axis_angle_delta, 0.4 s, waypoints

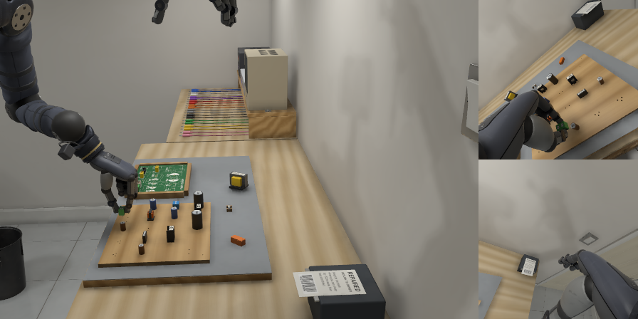R 592 12 528, 0 0 -100, 100 0 0, 96, tips 15 -12 123, 21 106 124, 4 106 125, -13 107 122, -28 104 102. L 314 223 80, 0 0 -100, -95 -31 0, 2, tips 15 -34 125, 16 -57 126, 6 -44 68, -10 -40 60, -21 -40 54. Camera 878 -752 585, -26 91 -34, 96 27 -2

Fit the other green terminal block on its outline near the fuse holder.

right position: 0.0 0.0 0.0
left position: -3.1 9.9 0.0; rotation: 0.54 -0.62 0.57 0.1; gripper: 0.0; thumb: 0.1 -0.7 -0.2; index: 0.1 0.8 -0.2; middle: 0.0 0.0 -0.1; ring: 0.0 -0.1 -0.1; little: 0.0 -0.1 -0.1
